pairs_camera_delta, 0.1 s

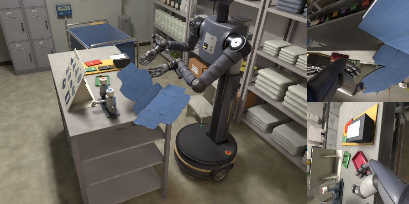R -84 -314 1878, -48 50 -72, -63 37 68, 28, tips 15 26 124, 21 68 126, 4 69 125, -13 69 122, -27 71 109. L -14 -201 1771, -72 11 -69, 60 -41 -69, 24, tips 15 -27 124, 21 -67 125, 4 -67 126, -12 -67 122, -28 -68 109. Base. Camera 1748, 2 -84 -55

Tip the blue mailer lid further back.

R: position x=+0 y=+0 z=+0 grip=-1 thumb thumb_x=+0 thumb_y=+0 thumb_z=+1 index index_x=+0 index_y=+0 index_z=+0 middle middle_x=+0 middle_y=+0 middle_z=+0 little little_x=+0 little_y=+0 little_z=+0 | L: position x=+20 y=-29 z=-16 rotation rx=+5.4 ry=-1.1 rz=+6.2 grip=-1 thumb thumb_x=+0 thumb_y=+0 thumb_z=+0 index index_x=+0 index_y=+0 index_z=+0 middle middle_x=+0 middle_y=+0 middle_z=+0 little little_x=+0 little_y=-1 little_z=+0 | base forward=+0 left=+0 turn_left=+0.0
